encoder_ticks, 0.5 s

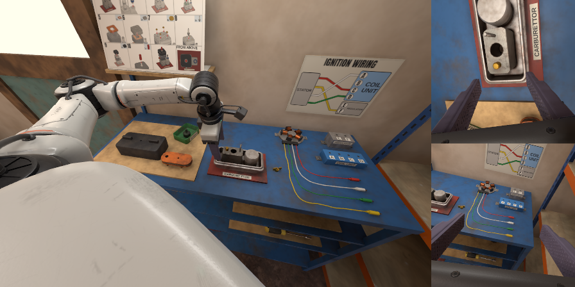R joints 24 65 33 141 -82 88 17, 382 -254 358, 73 47 -50, 57 -82 5, 128. L joints 76 70 -73 124 -106 89 -5, 439 314 104, 28 6 -96, -81 -52 -27, 76. Torso joints 369. Base. Head 42 43. Camera 131 56 494, 54 49 -68, 67 -74 0
2317,2786,2426,3647,1114,3053,2236,128,2918,2847,1217,3460,837,3057,1985,76,369,0,0,2048,2526,2536

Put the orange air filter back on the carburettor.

2317,2787,2425,3648,1114,3053,2238,128,2877,3052,1225,3450,966,3052,1780,76,369,0,0,2048,2526,2536
